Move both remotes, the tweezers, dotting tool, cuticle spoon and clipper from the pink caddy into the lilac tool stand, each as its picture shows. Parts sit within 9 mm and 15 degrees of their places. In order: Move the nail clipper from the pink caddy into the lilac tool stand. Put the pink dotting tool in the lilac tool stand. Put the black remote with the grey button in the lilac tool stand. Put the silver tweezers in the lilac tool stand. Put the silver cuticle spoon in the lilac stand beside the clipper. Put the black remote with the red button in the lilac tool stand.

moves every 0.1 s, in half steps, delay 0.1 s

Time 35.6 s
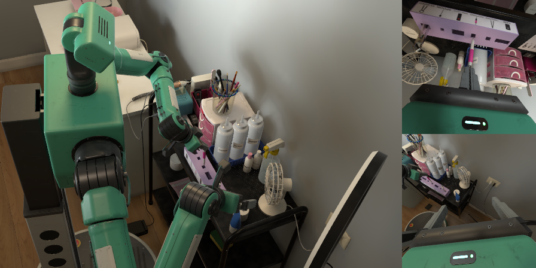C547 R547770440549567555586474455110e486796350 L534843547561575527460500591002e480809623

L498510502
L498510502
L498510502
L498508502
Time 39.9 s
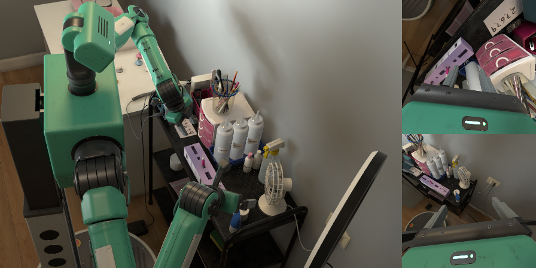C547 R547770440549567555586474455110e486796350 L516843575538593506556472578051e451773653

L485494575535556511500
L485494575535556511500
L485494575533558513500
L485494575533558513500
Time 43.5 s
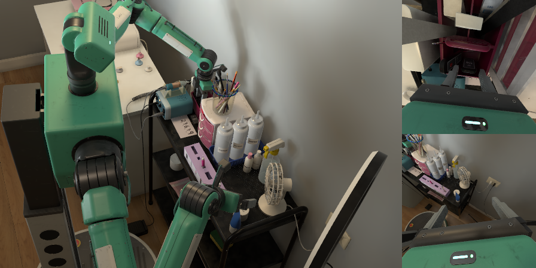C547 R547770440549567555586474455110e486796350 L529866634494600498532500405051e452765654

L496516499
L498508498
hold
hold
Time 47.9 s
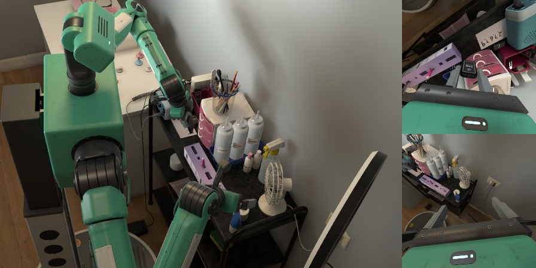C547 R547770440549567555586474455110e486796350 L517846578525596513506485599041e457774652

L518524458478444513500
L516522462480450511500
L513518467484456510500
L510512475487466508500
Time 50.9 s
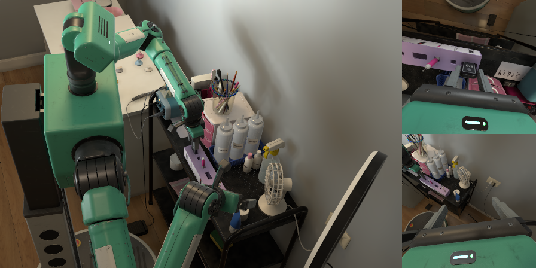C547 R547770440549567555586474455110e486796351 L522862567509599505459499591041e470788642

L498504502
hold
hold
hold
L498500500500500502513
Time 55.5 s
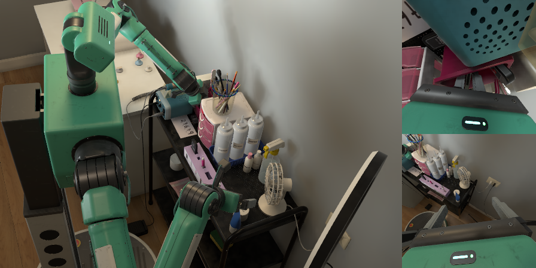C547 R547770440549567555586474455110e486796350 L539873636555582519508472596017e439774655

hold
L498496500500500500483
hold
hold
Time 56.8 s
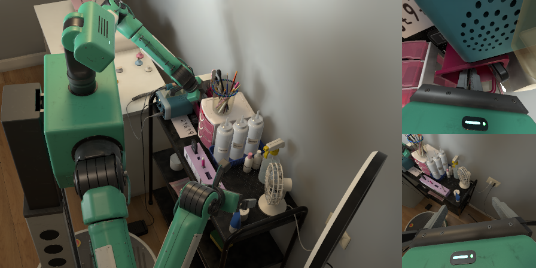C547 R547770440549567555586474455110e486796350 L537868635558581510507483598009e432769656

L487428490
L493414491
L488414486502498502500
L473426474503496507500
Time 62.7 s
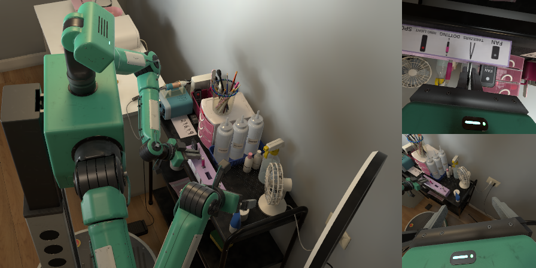C547 R547770440549567555586474455110e486796350 L528866557585543532466499594009e470812627

L498510500
L500506502
hold
hold
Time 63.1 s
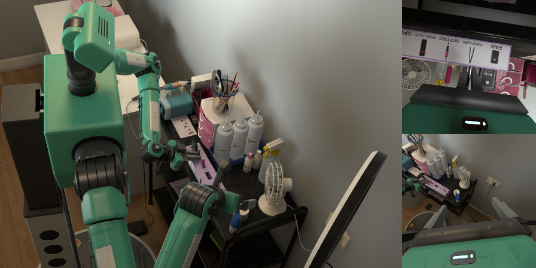C547 R547770440549567555586474455110e486796350 L529868557585543531466499594009e470812627

L498500500500500500515
L498500498
hold
L498496498
L489492494
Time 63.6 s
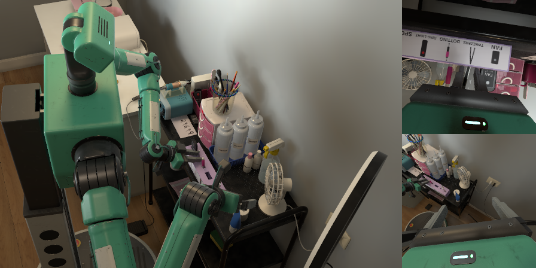C547 R547770440549567555586474455110e486796350 L529868557585543532466499594024e471813626

L477488493
L463480493497500504500
L456472498494500511500e490488517
L457462520486502528500e481456548
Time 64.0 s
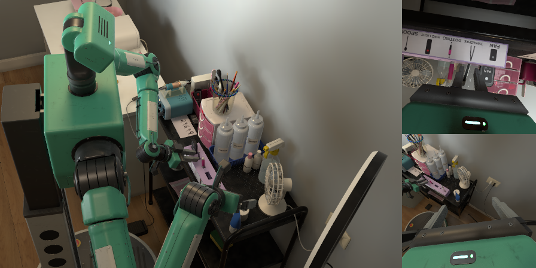C547 R547770440549567555586474455110e486796350 L522864555583547530466499594024e468812628

L460454543477504545500e465420578
L458448555474504553500e453396588
L457448559475502551488e444388581
L460452567479500546500e433388571
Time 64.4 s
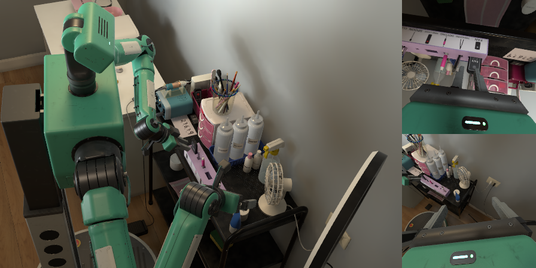C547 R547770440549567555586474455110e486796350 L513854566561577518468504595013e459792645

L467458576486500538500e425394560
L473464589494498529500
L479470602501498520500
L484478613508496513500
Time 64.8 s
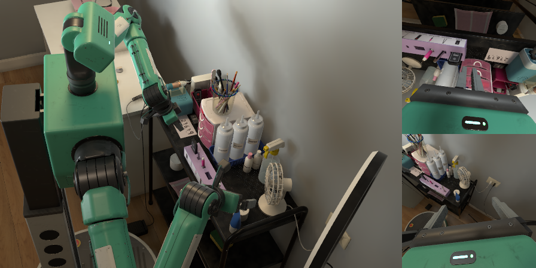C547 R547770440549567555586474455110e486796350 L507846582543589513466503594012e440772656

L489482620513496508500
L489484622513496506500
L490484624513496506500
L493484620513496506500
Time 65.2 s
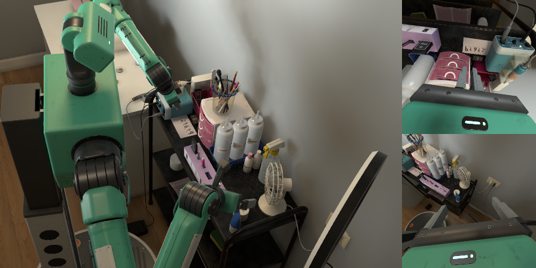C547 R547770440549567555586474455110e486796350 L505842611536591522464491593012e420760657

L500486615510496503500
L515494607502498502500
L531502597492500501500
L548510586482502499500
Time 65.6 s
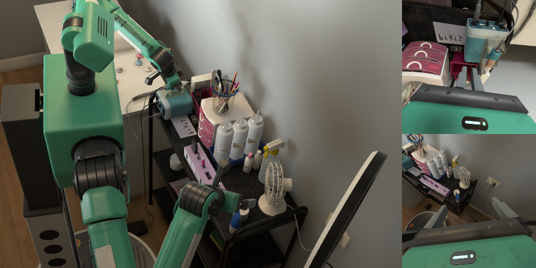C547 R547770440549567555586474455110e486796350 L508841635533591524463490592012e411755656

L564516576474504496500
L574520563468506495500
L575518553465506493500
L567514542469506493500
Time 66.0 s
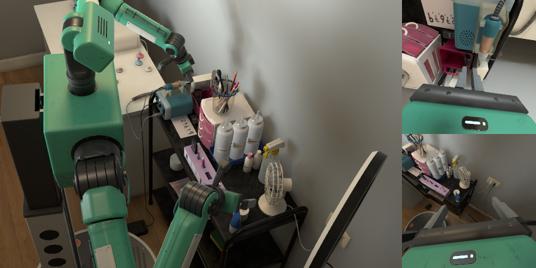C547 R547770440549567555586474455110e486796350 L524846650537593501466513593012e418758657

L550512531477504495500e546510505
L532506519484504496500e536508501
L519500511490502497500
L506502503
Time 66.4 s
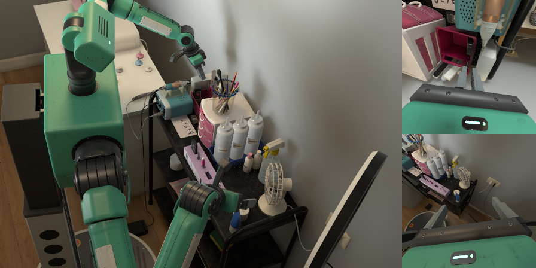C547 R547770441549567555586474455110e486796350 L532848655539591488469525592012e425760658

hold
hold
hold
hold
hold
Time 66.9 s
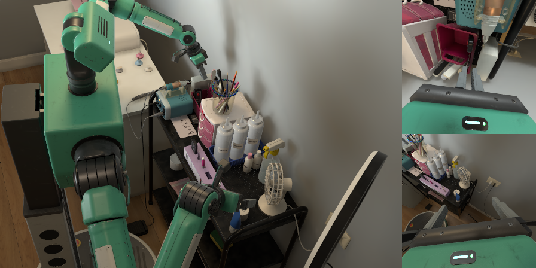C547 R547770440549567555586474455110e486796350 L532848655539591487469526591012e425760658

L497498495
hold
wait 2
L500506498500500502500
L505516497
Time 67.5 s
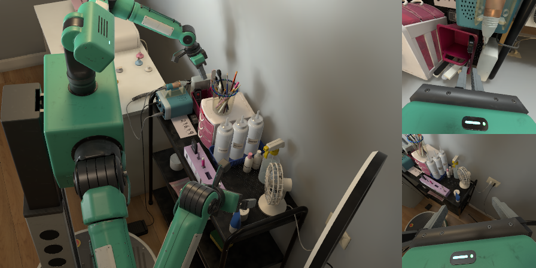C547 R547770440549567555586474455110e486796350 L532849655539591487469526591012e426760658

L509524493
L511528493
L509526493
L507522495
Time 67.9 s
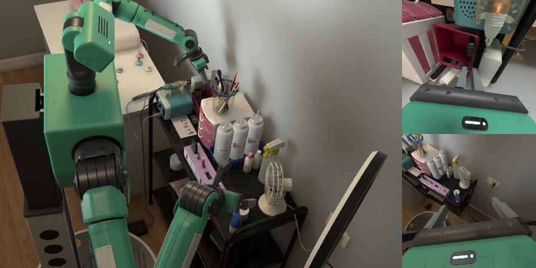C547 R547770440549567555586474455110e486796350 L535856653538591487469526591012e430763657

L505514497
L503508496
hold
L500500500
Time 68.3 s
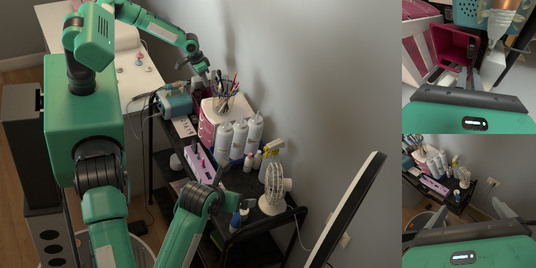C547 R547770440549567555586474455110e486796350 L536857653538591487469526591012e431764657

L500498500500500500488
hold
hold
hold
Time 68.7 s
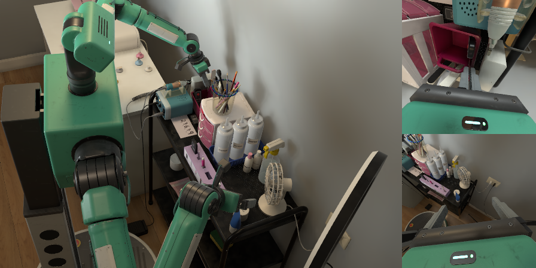C547 R547770440549567555586474455110e486796350 L536858653538591487469526591004e432764657

hold
hold
L494486497
L490472497
L489460494
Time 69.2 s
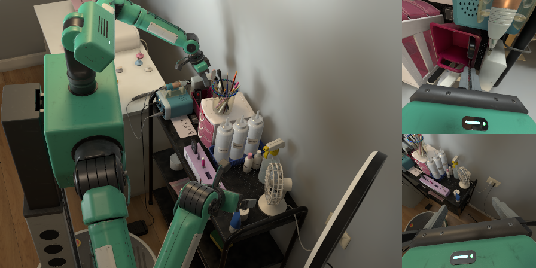C547 R547770441549567555586474455110e486796350 L535856653538591487469526591004e430763657

L489450492
L491432491
L494416487
L491410479502500500500
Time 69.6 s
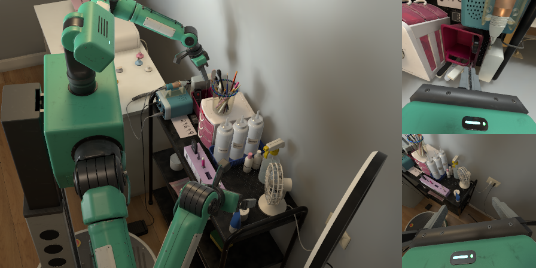C547 R547770440549567555586474455110e486796350 L534841651538591487469526591004e424759658

L486416470506500501500
L469442447512498502500
L452468422520494501500
L443482407526494500500
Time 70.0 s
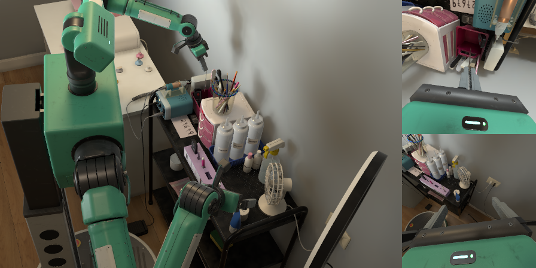C547 R547770441549567555586474455110e486796350 L528828640538592497467517593004e417755657

L439486400528494502500
L444490397524494501500
L452492396520496501500
L465496392514496500500
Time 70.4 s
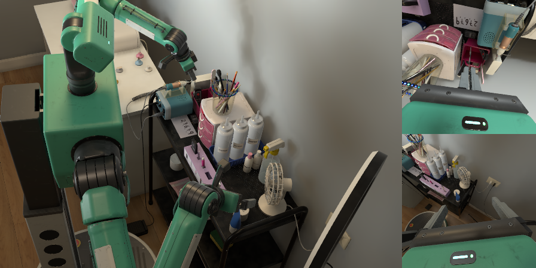C547 R547770440549567555586474455110e486796350 L517826621537592514463501593004e417756657

L476498387e578520503
L488502383498500500500
L501504381492500499500
L510508376486502500500
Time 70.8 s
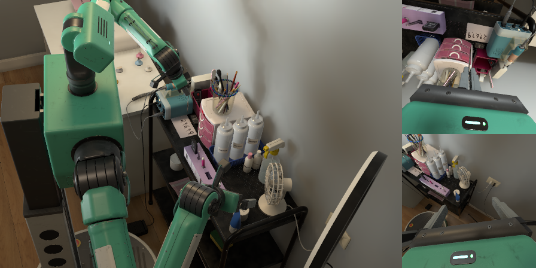C547 R547770440549567555585474455110e486796350 L513826596538591518462498592004e437762657

L516506373482502499500
L516506373482502497500e622540465
L516508375482502497500
L516508373482504497500
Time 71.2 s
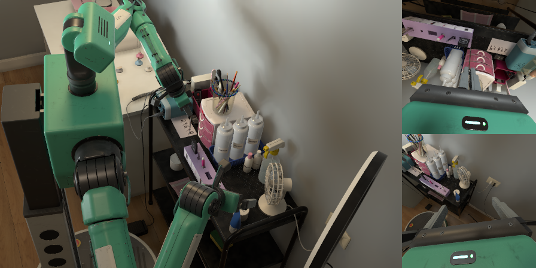C547 R547770440549567555586474455110e486796350 L517827569539592506463509592004e463771650

L516506373482504497500e610548435
L516506373482504497500e603546428
L518506377484502498500e596546423
L520510390488500498500e585544417
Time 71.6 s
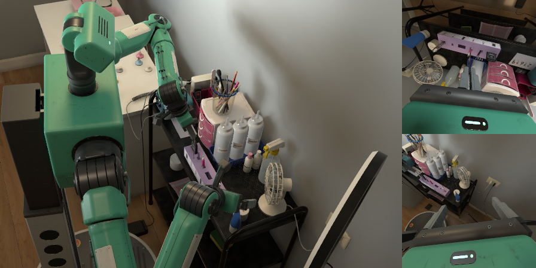C547 R547770440549567555586474455110e486796350 L522830538540591492465523591004e487782634

L527514407e574534418
L539524437510498499500
L551532465524496499500
L556534488531494498500
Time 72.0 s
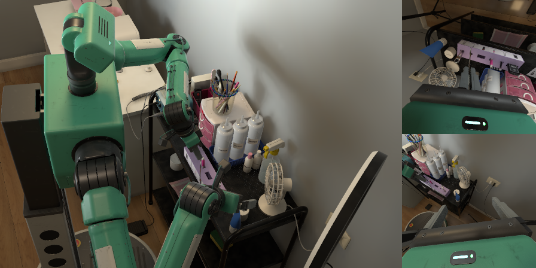C547 R547770440549567555585474455110e486796350 L529834524541591497464519591004e503787616

L550530503531492498500
L535520509524494499500
L521512507516496500500
L508504503
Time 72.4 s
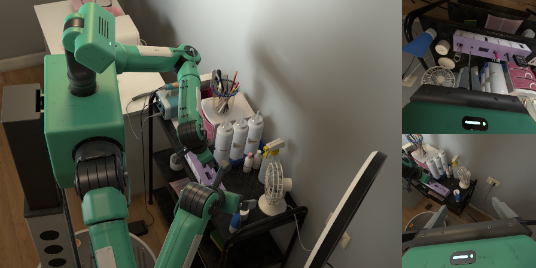C547 R547770440549567555586474455110e486796350 L540840524540590518460500591004e509787606

L500500502
hold
hold
hold
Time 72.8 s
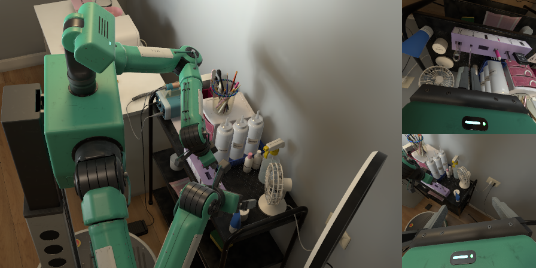C547 R547770440549567555586474455110e486796350 L540840524540590519459499591004e510787606

hold
L498500502
L497500504e502492502
hold
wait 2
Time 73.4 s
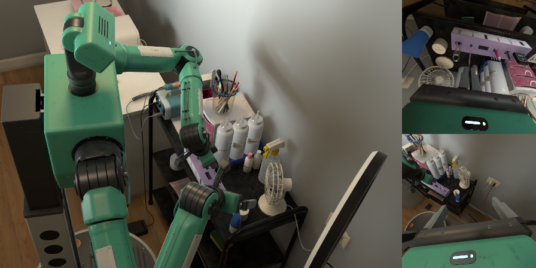C547 R547770440549567555586474455110e486796351 L540841524540590519460499591004e510786606

L498500502
L499504504500500498500
L499506504
L499508504
L500508502
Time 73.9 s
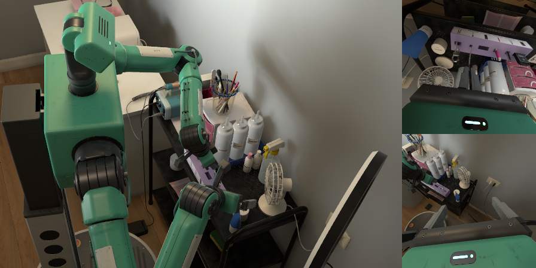C547 R547770440549567555586474455110e486796350 L540842524541589519460499591004e509787607

L498508502
L498510502
L498510502
L498508502
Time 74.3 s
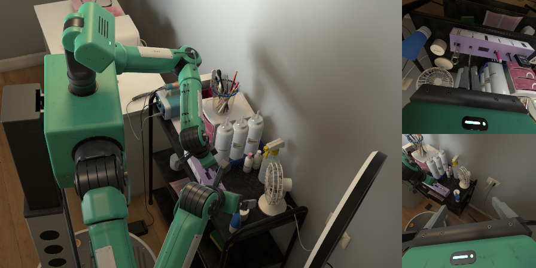C547 R547770440549567555586474455110e486796350 L540845524541589519459499591004e509788607

L498508502
L498510502
L500510502502500498500
L500508502
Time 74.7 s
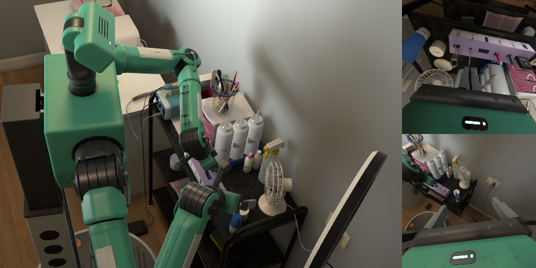C547 R547770440549567555586474455110e486796350 L541847524541589519460499591004e509790606

L498508502
L498510502
L498510502
L498508502
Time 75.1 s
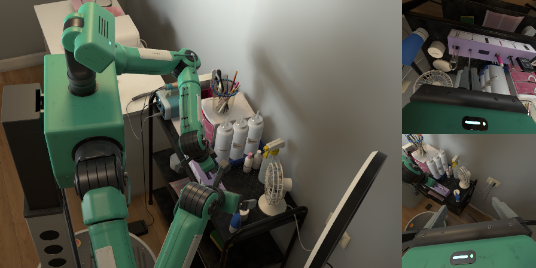C547 R547770440549567555586474455110e486796350 L541850524542589520460499591004e508791606

L498508502
L498508502
L498508502
L500510502
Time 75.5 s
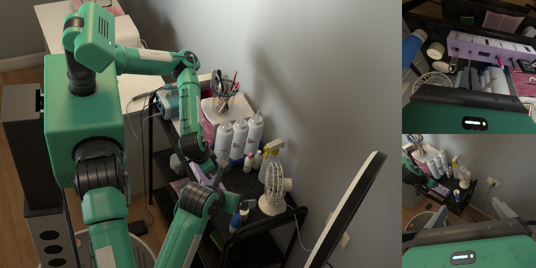C547 R547770440549567555586474455110e486796350 L541852525542589520459499591004e508792606

L500510502
L498508502
L498508502e502498500
L498506502
